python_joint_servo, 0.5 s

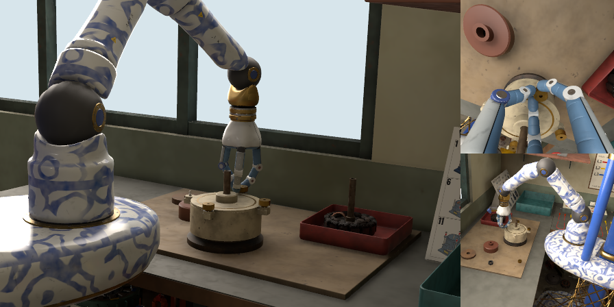R joints -37 39 -29 99 25 48 66, 522 131 116, 0 1 -100, 35 -94 -1, 13, tips 0 -12 145, 16 -1 145, -16 1 145. Torso joints 557. Base. Camera -407 -1038 473, 60 78 -19, 80 -60 3
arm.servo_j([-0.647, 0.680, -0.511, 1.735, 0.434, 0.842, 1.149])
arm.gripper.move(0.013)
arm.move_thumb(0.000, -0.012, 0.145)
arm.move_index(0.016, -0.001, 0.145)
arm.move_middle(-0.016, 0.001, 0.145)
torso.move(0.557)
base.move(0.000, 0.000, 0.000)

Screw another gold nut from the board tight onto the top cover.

arm.servo_j([-0.664, 0.686, -0.546, 1.742, 0.459, 0.845, 1.263])
arm.gripper.move(0.000)
arm.move_thumb(0.001, -0.003, 0.141)
arm.move_index(-0.005, 0.003, 0.137)
arm.move_middle(0.000, -0.001, 0.138)
base.move(0.000, 0.000, 0.001)
